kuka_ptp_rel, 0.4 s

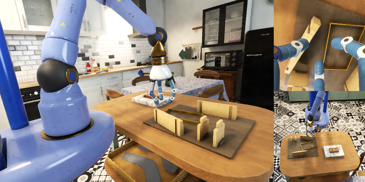R joints -30 21 -55 125 26 43 -30, 412 -112 111, 6 0 -100, 98 -21 6, 44, tips 0 -28 147, 26 15 147, -26 15 147. Torso joints 546. Base. Camera -56 -489 299, 64 73 -23, 74 -67 -8

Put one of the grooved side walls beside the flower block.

PTP_REL {A1 7.06, A2 -0.62, A3 -0.05, A4 2.51, A5 0.46, A6 -1.99, A7 -6.95}
GRIP(25.2)
SET_thumb({thumb_x 0.0, thumb_y 5.7, thumb_z -1.6})
SET_index({index_x -5.5, index_y -3.2, index_z -1.9})
SET_middle({middle_x 5.2, middle_y -3.3, middle_z -2.0})
